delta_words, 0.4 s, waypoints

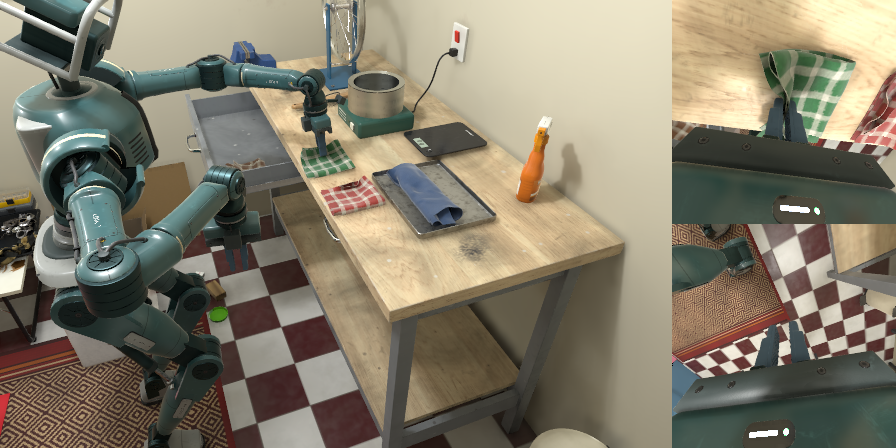R -218 725 805, 0 100 0, 99 0 17, 16. L -49 730 1308, 11 99 -3, 34 -7 -94, 6. Base. Camera 1647, -1 61 79, 100 1 0

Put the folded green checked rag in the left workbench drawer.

R right 0 L left 5 up 59 near 7 tipaway 2 tipleft 1 close 1 B500500500
